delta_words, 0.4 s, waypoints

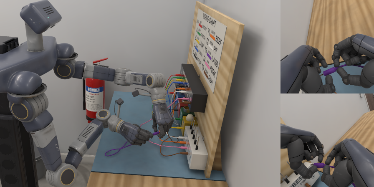R 96 627 946, 94 32 11, 20 -25 -95, 0, tips 17 36 106, 19 53 109, 7 44 65, -10 41 58, -21 40 52. L 118 626 954, -1 100 3, -35 -3 94, 10, tips 17 -29 107, 18 -64 108, 7 -44 68, -10 -41 60, -22 -39 54. Base. Camera 786, 3 41 91, 100 -7 0

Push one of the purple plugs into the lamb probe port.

R right 1 tipaway 0t501509495i502491494m500501497r500500499l500502499 L up 14 away 2 ccw 1 close 1t500500500i500500500m499500505r500500503l500500502 B501500500
